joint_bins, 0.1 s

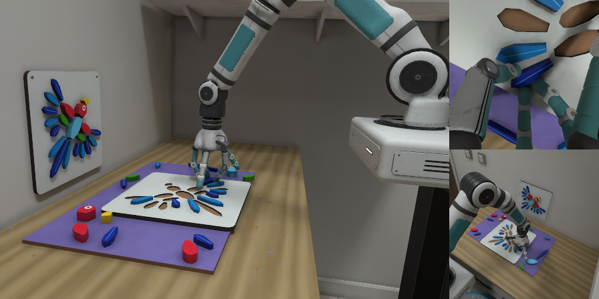R joints 16 39 109 0 33 3, 544 -134 35, 0 0 -100, 95 -32 0, 23, tips 0 -20 147, 110 -36 131, 11 16 147, -11 16 147, -110 -36 131. Torso joints 689. Base. Camera 335 817 350, 17 -96 -23, -98 -18 5

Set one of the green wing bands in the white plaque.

128 128 128 128 128 128 38 128 128 128 129 127 127 128 128 128 128 128 128 127 128 127 128 128 128 128
